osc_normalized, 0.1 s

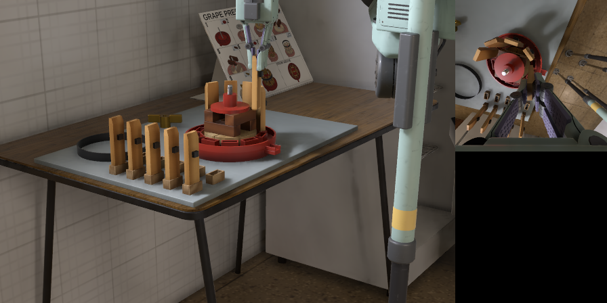R 554 100 229, 1 0 -100, -88 -48 -1, 11. Camera -679 1269 554, 72 -63 -30, -66 -75 -1

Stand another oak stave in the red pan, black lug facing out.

[-0.009, -0.012, -0.083, 0.000, 0.004, 0.008, 1.00]
